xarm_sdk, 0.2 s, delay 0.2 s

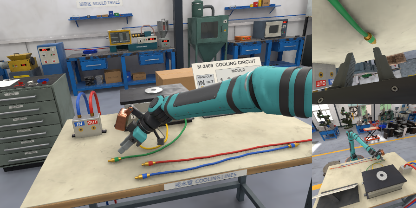R 708 415 903, 22 71 -67, -96 30 0, 33. Camera -12 447 1344, 91 -22 -36, -27 -96 -7
arm.set_servo_cartesian([707.7, 415.1, 903.1, -180.0, 47.7, -107.2])
arm.set_gripper_position(258)

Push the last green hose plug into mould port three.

arm.set_servo_cartesian([700.2, 442.0, 867.4, -180.1, 48.0, -107.3])
arm.set_gripper_position(281)
